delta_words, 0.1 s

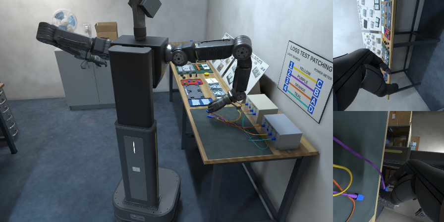R 254 776 1274, -49 70 52, -73 0 -68, 1, tips 13 29 104, 13 49 106, 6 37 55, -8 35 49, -18 35 44. L -451 618 1639, -1 69 72, -100 0 -1, 13, tips 12 -22 104, 13 -58 106, 5 -37 62, -8 -34 56, -18 -33 50. Base. Camera 836, -1 52 86, 100 1 0

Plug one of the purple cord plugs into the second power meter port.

R right 27 up 21 near 22 cw 18 close 1t501510497i502489496m500500499r500500499l500500500 L right 0 open 1t500500500i500500500m500500500r500500500l500500500 B500500500
